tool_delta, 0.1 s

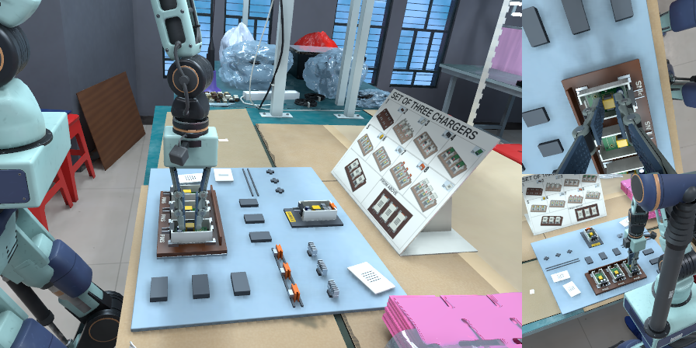R -109 421 693, 0 100 0, -98 0 -18, 18. Base. Camera 489, 3 41 91, 100 -8 0

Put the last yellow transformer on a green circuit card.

R500500500500500500510 B500500500
